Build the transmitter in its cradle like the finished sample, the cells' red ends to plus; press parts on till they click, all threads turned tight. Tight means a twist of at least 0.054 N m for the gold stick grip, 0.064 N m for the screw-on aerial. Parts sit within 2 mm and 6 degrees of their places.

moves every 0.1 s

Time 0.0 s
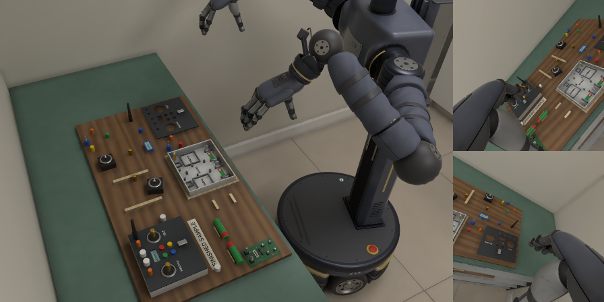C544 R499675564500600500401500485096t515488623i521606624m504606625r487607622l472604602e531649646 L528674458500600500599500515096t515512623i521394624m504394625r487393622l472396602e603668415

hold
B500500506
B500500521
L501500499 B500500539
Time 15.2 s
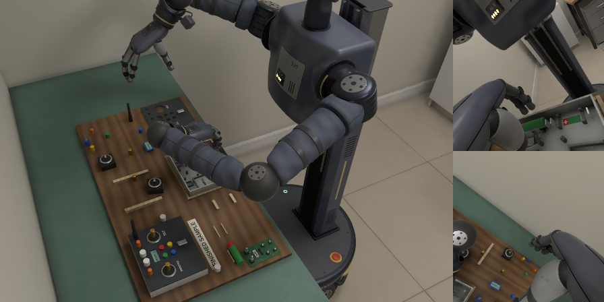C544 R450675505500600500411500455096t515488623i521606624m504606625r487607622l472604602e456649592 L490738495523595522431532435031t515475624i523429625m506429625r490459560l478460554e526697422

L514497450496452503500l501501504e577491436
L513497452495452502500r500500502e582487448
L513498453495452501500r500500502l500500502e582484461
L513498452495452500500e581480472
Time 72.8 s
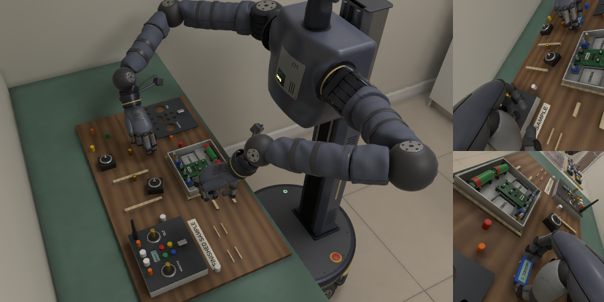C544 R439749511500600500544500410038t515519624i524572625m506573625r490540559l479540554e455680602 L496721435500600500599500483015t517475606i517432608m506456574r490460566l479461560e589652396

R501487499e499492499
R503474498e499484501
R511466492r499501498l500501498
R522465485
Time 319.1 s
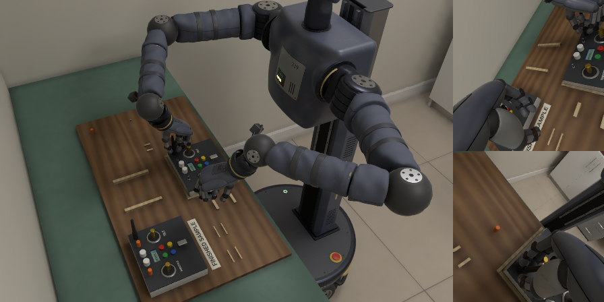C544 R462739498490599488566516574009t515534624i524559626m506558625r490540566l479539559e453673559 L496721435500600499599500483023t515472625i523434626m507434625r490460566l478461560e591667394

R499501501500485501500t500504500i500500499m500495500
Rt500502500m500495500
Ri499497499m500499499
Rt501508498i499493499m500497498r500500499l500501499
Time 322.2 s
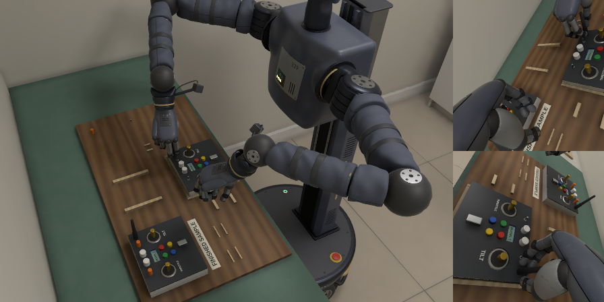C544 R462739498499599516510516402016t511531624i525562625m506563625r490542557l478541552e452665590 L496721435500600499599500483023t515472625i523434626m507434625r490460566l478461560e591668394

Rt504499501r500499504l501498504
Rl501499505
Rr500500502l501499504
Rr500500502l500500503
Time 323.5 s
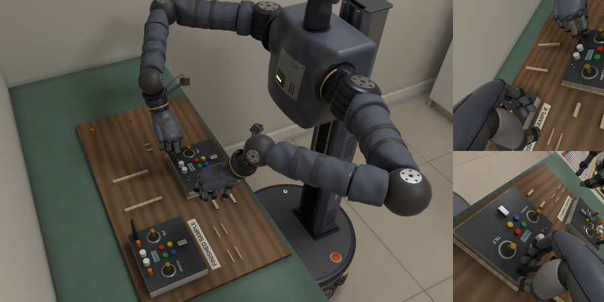C544 R461738498490599513561516423019t515530625i524564625m506564625r490541566l479539560e451671587 L496721435500600499599500483023t515472625i523434626m507434625r490460566l478461560e591668394

R501499500500448500500
R502500501500447500500
R500499500500447501500
R500500501500447501500e501503467
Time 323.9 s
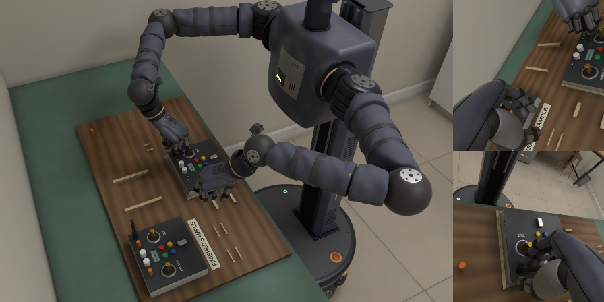C544 R462738498484599502598516490019t515530625i524564625m506564625r490541566l479539560e451676575 L496721435500600499599500483023t515472625i523434626m507434625r490460566l478461560e591667394

R500501501500447500500e502496466
R500501501500448500500t500503500i500498500m500497500e503490467
R499501501500448501500t500506500i500496500m500495500
R499502501500449501500i500496500m500495500
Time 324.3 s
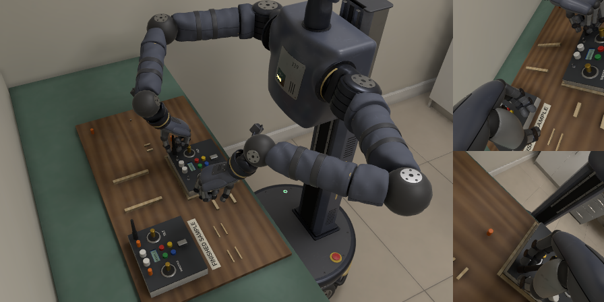C544 R462739498488599489576516563012t515534625i524561625m506560626r490541566l479539560e452674562 L496721435500600499599500483023t515472625i523434626m507434625r490460566l478461560e591667394

R500503501501466500500t500505500i500495500m500494500e502497485
R500501500501487500500t500505500i500495500m500500499
R499500500500497500500t500505500i500497500m500501500
Rt501506498i499498499m500497499l500500499
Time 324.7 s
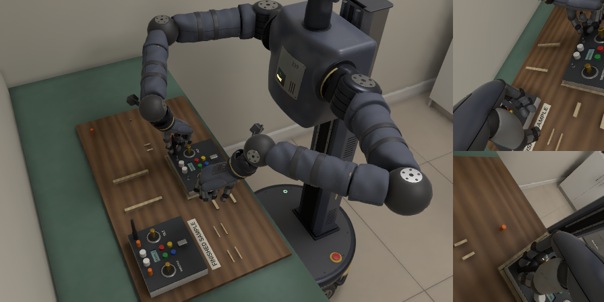C544 R462739498491599488561516578007t515537625i524559626m506559625r490541566l479539560e453673558 L496721435500600499599500483023t515472625i523434626m507434625r490460566l478461560e591667394

Rt501511496i499495498m499492498r500500497l501500497
Rt502513494i498493497m499491496
Rm500492497r500500497
R500500500500502500500t502514495i499492498m500492497r500500497l501501497
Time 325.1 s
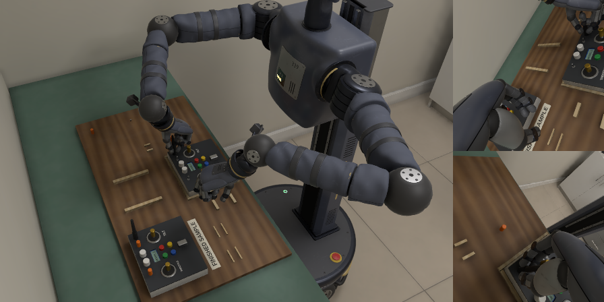C544 R462739498491599488561515578005t515538624i523558625m506556625r490540563l479539557e453673558 L496721435500600500599500483023t515472625i523434626m507434625r490460566l478461560e591667394

R500500500500519500500i499493498
R500500500500541501500r500500497e496503517
R500500499500553501500t502515495r500500497l500500498
R500500499499555500500t504517494i498493497m500491496l500500498e496504531
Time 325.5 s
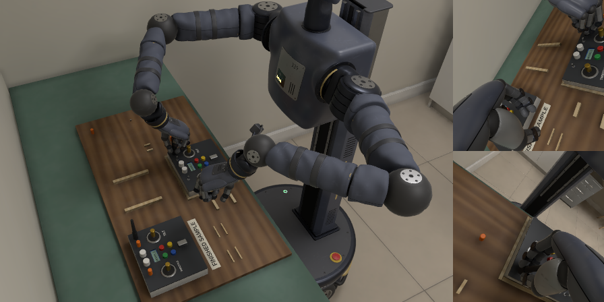C544 R461739498484599496595516528003t511538624i524556625m506557626r490540559l479540554e452674564 L496721435500600499599500483023t515472625i523434626m507434625r490460566l478461560e591668394

R500500499499556500500t505519493i498492497m500490495r500501497l500500498
R500500499500556500500t507519493m499488494l500501498e498496535
R499500499500555500500t509519493
R499499499499555500500t512518493i498496498m499486493r499501499
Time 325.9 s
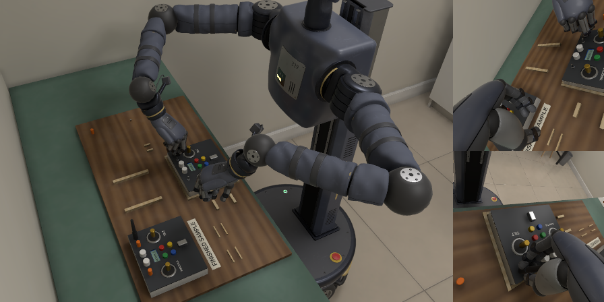C544 R462740498486599508589516458000t507541623i524553624m506559626r490541557l479541552e451674578 L496721435500600500599500483023t515472625i523434626m507434625r490460566l478461560e591667394

R499499498499553500500e502489529
R498499498500551501500t510515495i498495498m499487494r500501499l500501499e503477523
R498499499500538501500
R498498498499518500500
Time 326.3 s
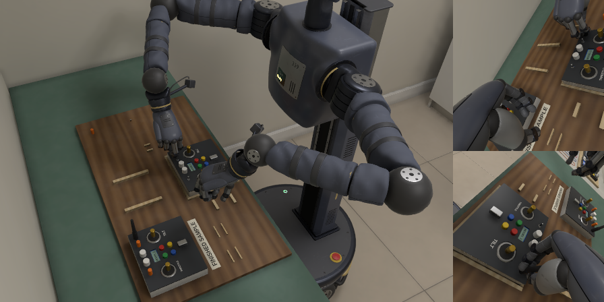C544 R462740499495599515538516409000t503545621i523550623m506559626r490542556l478542551e452668588 L496721435500600499599500483023t515472625i523434626m507434625r490460566l478461560e591667394

hold
R498499498500501501500
hold
hold
Rt514511497i499499500m500488495r499501501l500500501
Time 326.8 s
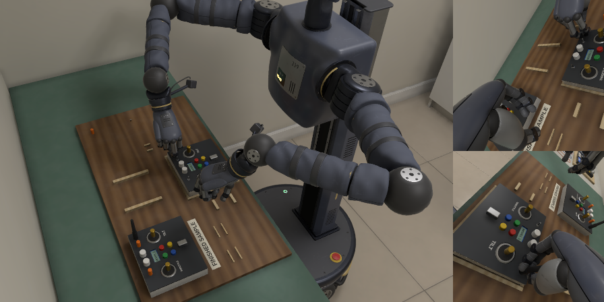C544 R462740498495599514537515408000t503544621i523550623m506559626r490542556l478542551e452667589 L496721435500600499599500483023t515472625i523434626m507434625r490460566l478461560e591667394

Rt513501500i500505501m500495497r500499504l501499503
Rt511490503i501511502m500502499r500498508l501498507
Rt510486503i502513502m500504499r500498505l500498505
Rt512485504i502515503m500504500l500499503
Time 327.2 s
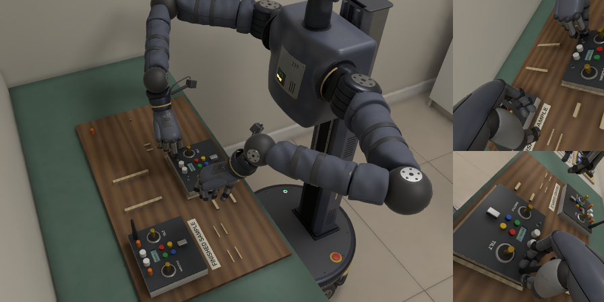C544 R462739498495599514536515408012t512534624i524559625m506562625r490540563l478539557e452667589 L496721436500600499599500483023t515472625i523434626m507434625r490460566l478461560e591667394

R498499498t508490501i500513502r500500502l500500502
Rt503497501i499504501m500501500
Rt500501500i499499500r500500502
Rr500500502l500500501
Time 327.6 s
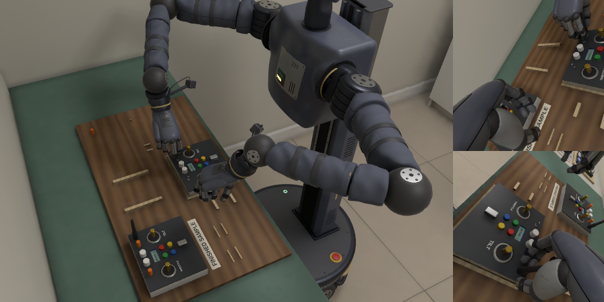C544 R462739498494599515536516408021t516529625i524565626m507564625r490540564l478540558e452667589 L496721435500600499599500483023t515472625i523434626m507434625r490460566l478461560e591667394

hold
hold
Rl501500501
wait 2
R500493500e501492501
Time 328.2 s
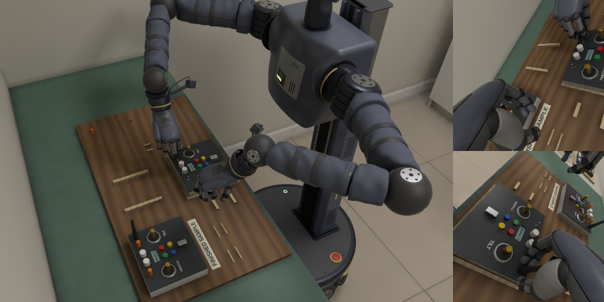C544 R462739498494599515537516408019t515530625i524564626m507564625r490540566l479539560e452667589 L496721435500600499599500483023t515472625i523434626m507434625r490460566l478461560e591667394

R500481500
R500470500
R501462500
R499463506500498500500
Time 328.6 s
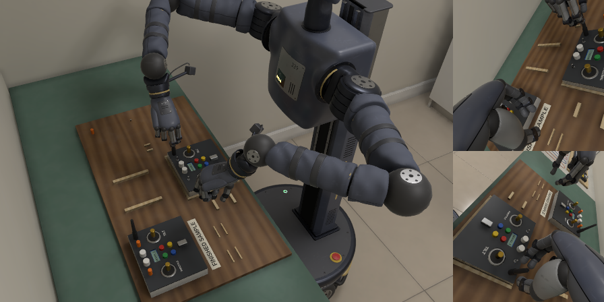C544 R462725498494599514537516408019t515530625i524564626m507564625r490540566l479539560e453661590 L496721435500600499599500483023t515472625i523434626m507434625r490460566l478461560e591668394

R497470517498494499500e505491519
R495478525497491498500
R494485528497490498500
R496492523498492499500
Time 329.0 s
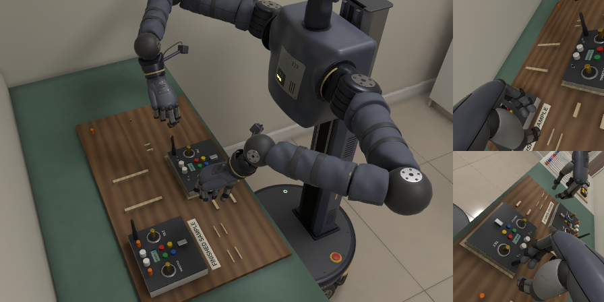C544 R459717509495599509549511413019t515530625i524564626m507564625r490540566l479539560e455660600 L496721435500600500599500483023t515472625i523434626m507434625r490460566l478461560e591667394

R498497510
hold
R500500499
hold
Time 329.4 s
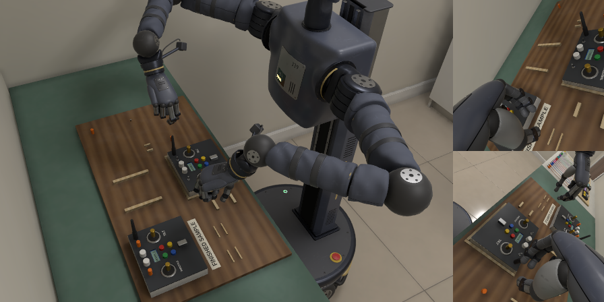C544 R459716510494599509550511414019t515530625i524564626m507564625r490540566l479539560e456661603 L496721435500600500599500483023t515472625i523434626m507434625r490460566l478461560e591667394

Rt500499500i500502500
Rt499490502i499512502m499492494
Rt499475502i497527502m498481476
Rt500465499i496535499m499482462
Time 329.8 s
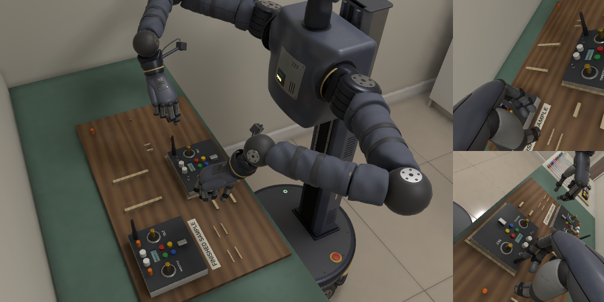C544 R459716510494599509550511414037t514514627i522583628m506549610r490540566l479539560e456661603 L496721435500600499599500483023t515472625i523434626m507434625r490460566l478461560e591667394

Rt501468497i493529496m500490460
Ri497516496m500497475
Ri496506498m501499489
Rt500497499m501500495
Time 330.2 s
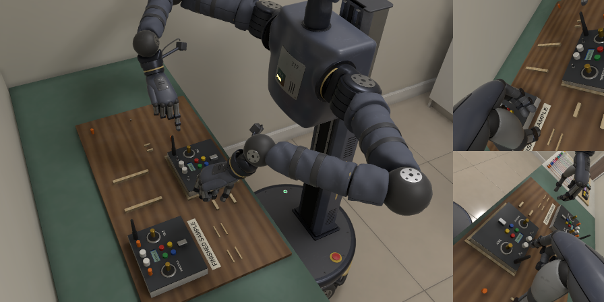C544 R459716510494599509550511414071t515489623i517605624m506543577r490540566l479539560e456661603 L496721435500600499599500483023t515472625i523434626m507434625r490460566l478461560e591667394

hold
R500505503499496499500t500512501i499492501
R499513509497491498500t500516502i499484502m500500499
R496524516495484497500t500515501i500484501
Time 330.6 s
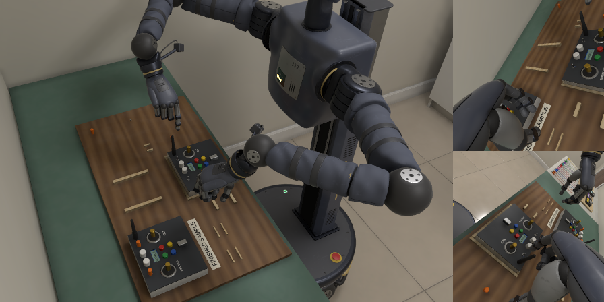C544 R459720512496600506558507419054t515500625i515594625m506544575r490540566l479539560e456663604 L496721435500600500599500483023t515472625i523434626m507434625r490460566l478461560e591667394

R494534522494477495500t500511500i500487500
R494537523494475494500t500510500i500489500e501525505
R496534520495479495500t500512500i500488500e500518500
R497528513497486497500t500512500i500488500
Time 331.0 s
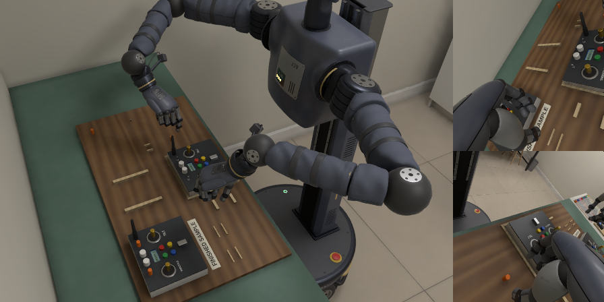C544 R457735521503600498581496442033t515513625i515579625m506544574r490540566l479539560e456674607 L496721435500600499599500483023t515472625i523434626m507434625r490460566l478461560e591667394

R499521506499493498500t500510500i500488500
R500513501t500509500i500488500
R500505500t500509500i500495500
Rt500503500i500495500
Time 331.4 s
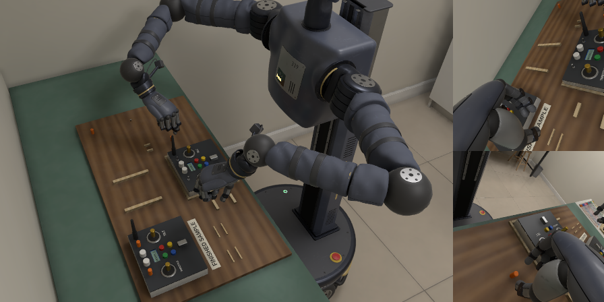C544 R457740522505600497583495445016t515525625i515568625m506544574r490540566l479539560e456677606 L496721435500600499599500483023t515472625i523434626m507434625r490460566l478461560e591667394

Rt500504500
R500500500t500503499i500495499
Rt500511497i501489497m500500498r500500498l500500498
Rt500502500i499500500m500500501r500499500l500499500
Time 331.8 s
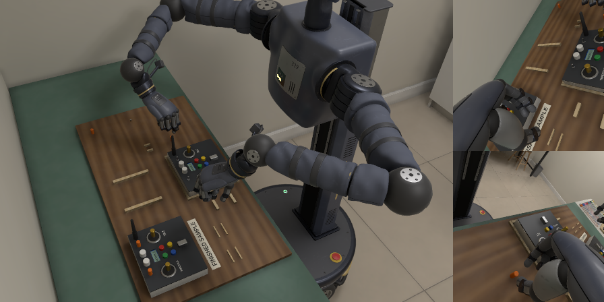C544 R457740522505600497583495445005t515531623i516560624m506544573r490540565l479539559e456677606 L496721435500600499599500483023t515472625i523434626m507434625r490460566l478461560e591667394

Ri500503501m500500501r500500501
Rm500500501r500500501l500500501
hold
hold
Ri499501500
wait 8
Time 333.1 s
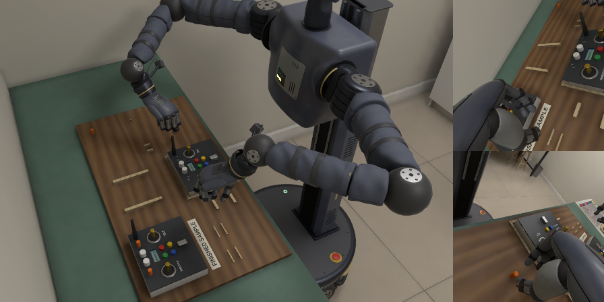C544 R457740522505600497583495445011t515528625i515565625m506544574r490540566l479539560e456677606 L496721435500600499599500483023t515472625i523434626m507434625r490460566l478461560e591667394

R501508500
R502517499
R501519500
R500516500t500505500i501496500
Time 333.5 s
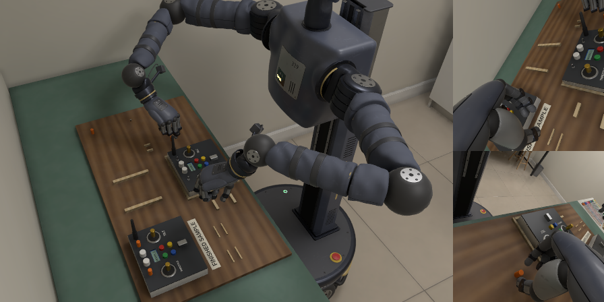C544 R457746522505600498583495445011t515528625i515565625m506544574r490540566l479539560e456680605 L496721435500600499599500483023t515472625i523434626m507434625r490460566l478461560e591667394

R500510500t500506500i501495500
Rt500506500i501495500
Rt500506500i500495500
Rt500505500i500495500
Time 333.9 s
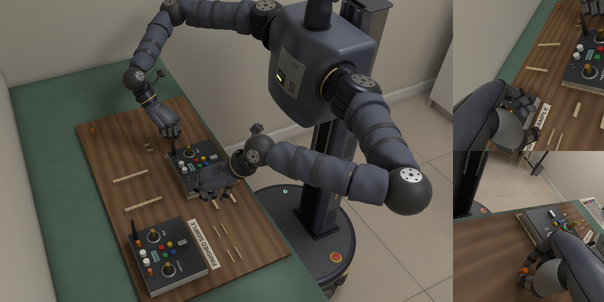C544 R457748521505600497583495445002t515535625i516560626m506544574r490540566l479539560e456681605 L496721435500600499599500483023t515472625i523434626m507434625r490460566l478461560e591667394

Rt500505500i500495500
Rt500503499i500497499
Rt500507497i501493497m500500498r500500499l500500499
Rt501511496i502490496m500500497r500500497l500500497
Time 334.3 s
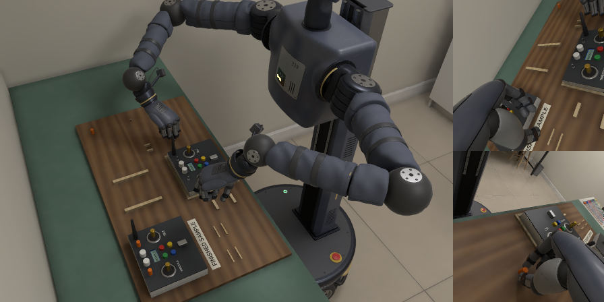C544 R457748522505600497583495445000t515537625i516558626m506544574r490540566l479539559e456681605 L496721435500600499599500483023t515472625i523434626m507434625r490460566l478461560e591667394

Rm500500497l501500497
Rm500500497r500500497
Rm500500497r500500497l501501498
Rm500500497l500500498
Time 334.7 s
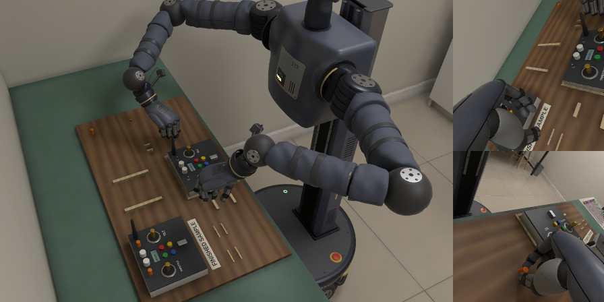C544 R457748522505600497583495445000t515537624i516557625m506544571r490540563l479539557e456681605 L496721435500600499599500483023t515472625i523434626m507434625r490460566l478461560e591667394

Rm500500497r500500497l500500498
Rm500500497r500500497l500500498
hold
R500498500m500500497r500501497l500501498
R500487500
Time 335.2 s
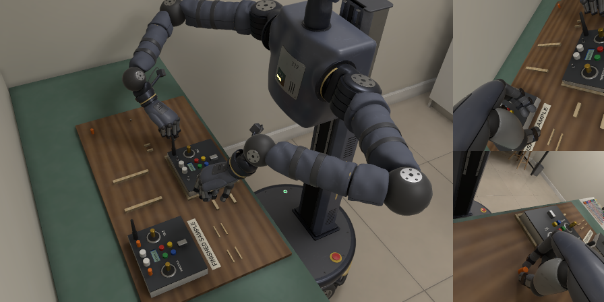C544 R457748522505600497583495445000t515537624i516557625m507544566r490540559l479540553e456681605 L496721435500600499599500483023t515472625i523434626m507434625r490460566l478461560e591667394

R500474500e500487503
R501465500t502510497m500501498r499501499l500501499e500483503
R501460500e501482505
R500457500
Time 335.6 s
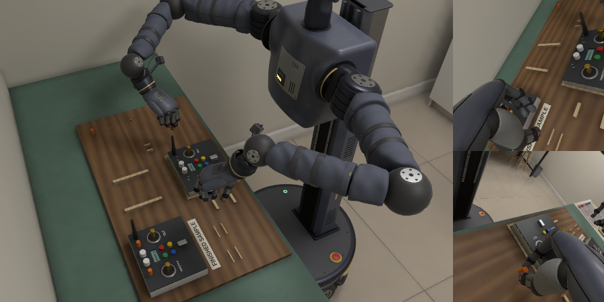C544 R457734522504600497583495445000t515537624i516557625m507545563r490541557l478541552e456674607 L496721435500600499599500483023t515472625i523434626m507434625r490460566l478461560e591667394

R501457498500499500500r500502499l500501499
R502458490500495500500
R505460480500490500500e492482475
R508470465500483500500e487486454
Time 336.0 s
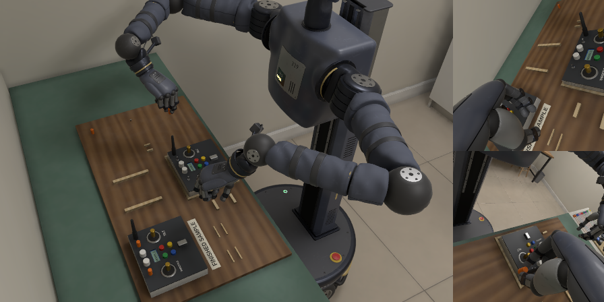C544 R458715517504600497587495451000t515537624i516557625m507545563r490543556l478542551e455667602 L496721436500600499599500483023t515472625i523434626m507434625r490460566l478461560e591667394

R510484453501477500500e486491435
R511501450501475500500e490498429
R511514454500477500500
R508525468499484500500
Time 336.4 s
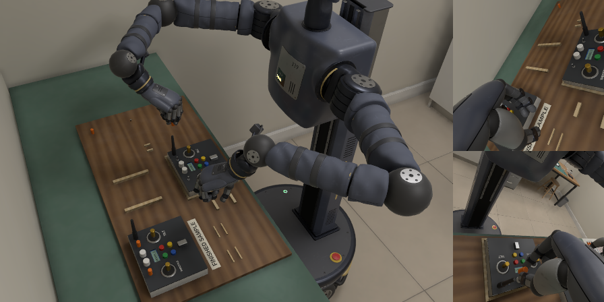C544 R463714497505600500599495484000t515537624i516557625m507545563r490543556l478542551e451667574 L496721435500600500599500483023t515472625i523434626m507434625r490460566l478461560e591667394

R505531482499490500500
R502532492500495500500e501515484
R500530497e501512494
R500527499e500511498
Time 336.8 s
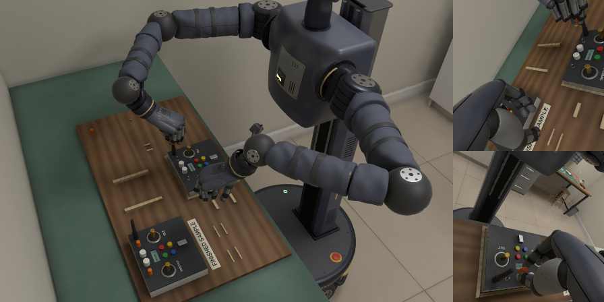C544 R464728492505600500600495494000t515537624i516557625m507545563r490543556l478542551e451673565 L496721435500600499599500483023t515472625i523434626m507434625r490460566l478461560e591667394

R500523500
R500513500
R500504501
hold
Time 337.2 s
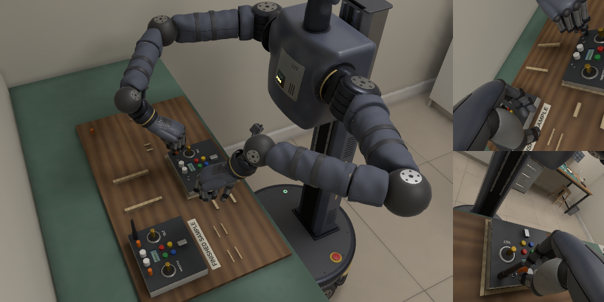C544 R464734492505600500600495494000t515537624i516557625m507545563r490543556l478542551e452677565 L496721435500600499599500483023t515472625i523434626m507434625r490460566l478461560e591668394

hold
R501506499500500504500
R502512498500500507500
R502513498
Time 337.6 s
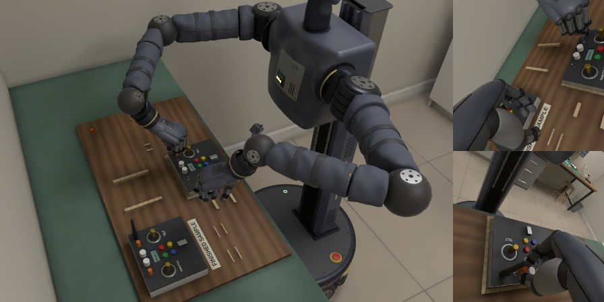C544 R464737491500600500600500494000t515537624i516557625m507545563r490543556l478542551e452677565 L496721435500600499599500483023t515472625i523434626m507434625r490460566l478461560e591668394

R501512500
R500508500
hold
hold
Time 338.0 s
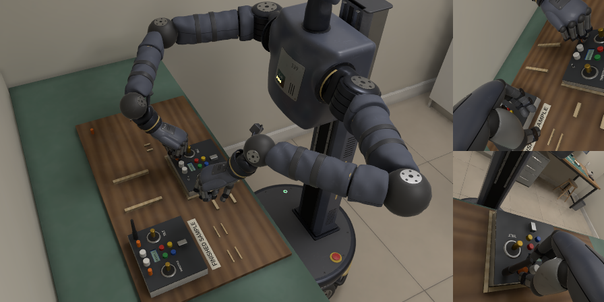C544 R465740491499600500600501494000t515537624i516557625m507545563r490543556l478542551e452678565 L496721435500600499599500483023t515472625i523434626m507434625r490460566l478461560e591668394

hold
hold
Rt502508498i501493498
Rt501503499i500498499
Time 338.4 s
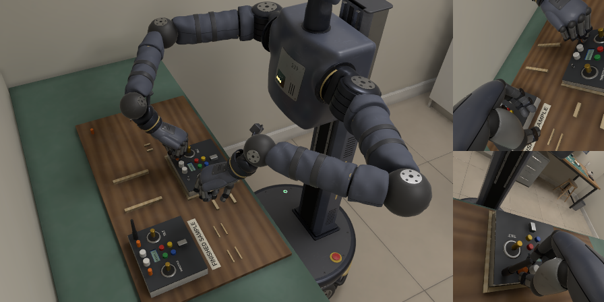C544 R465740491499600500600501494000t515537624i516557625m507545563r490543556l478542551e452678565 L496721435500600499599500483023t515472625i523434626m507434625r490460566l478461560e591668394

Rt500499500i500501500
Rt500498500i500502500
Rt500497500i500503500
Rt500496500i500503500
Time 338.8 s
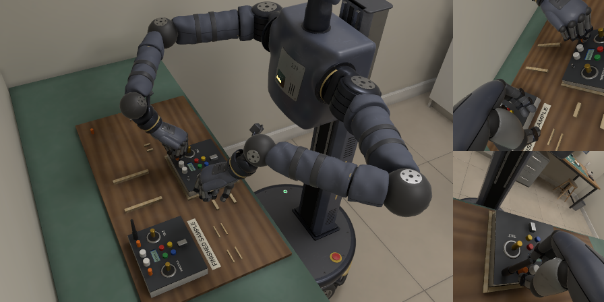C544 R465740491499600500600501494002t516535625i516560625m507545563r490543556l478542551e452678565 L496721435500600499599500483023t515472625i523434626m507434625r490460566l478461560e591668394

Rt500496500m500500501
Rm500501503r500499502l500500503
Ri499501500m500499507r500498506l500499504
Rm500499504r500498504l501497506
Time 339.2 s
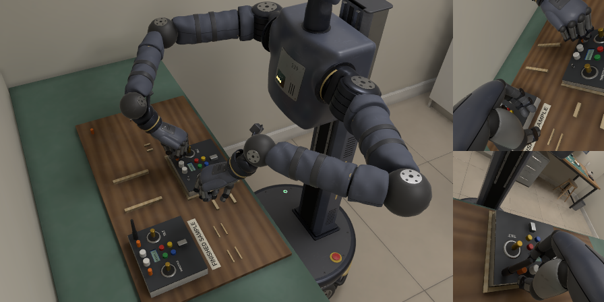C544 R465740491499600500600501494007t515531625i516562626m507545566r490542558l478542553e452678565 L496721435500600499599500483023t515472625i523434626m507434625r490460566l478461560e591668394

Rm500499506r500498506l500498503
Rm500499504r500499505l500500502
Rl500500502
R500498501m499500502
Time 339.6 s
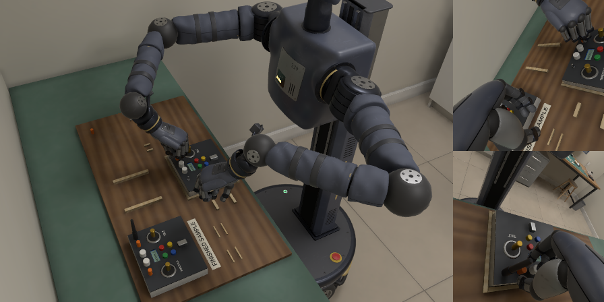C544 R465740491499600500600501494007t515531625i515563625m507544572r490540564l478540557e452678565 L496721435500600499599500483023t515472625i523434626m507434625r490460566l478461560e591668394

R500494501m499500502r500500501
R499484500r500500501l501500501
R499473500500501500500t500497500i500503500m500500501e499484502
R495464503500504500500e499479506
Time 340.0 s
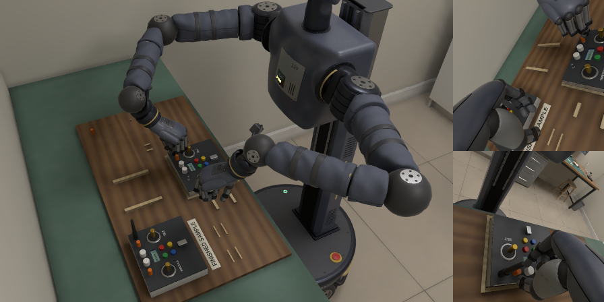C544 R464733491499600500600501493007t515531625i515563625m506543574r490540566l479540559e451675565 L496721435500600499599500483023t515472625i523434626m507434625r490460566l478461560e591668394

R488459507500509500500l500499501e499478514
R476462513500517500500
R465469519500524499500
R455481524500531498500
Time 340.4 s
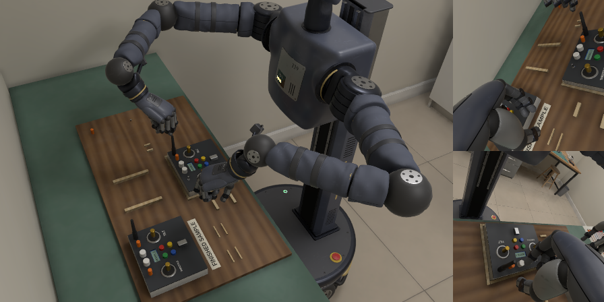C544 R455717496499600500595501470011t515528625i516565625m506543574r490540566l478539559e451667575 L496721435500600500599500483023t515472625i523434626m507434625r490460566l478461560e591668394

R449491527499536499500e502496540
R446498528499538499500e505497541
R446499529499538499500
R446500529499538499500
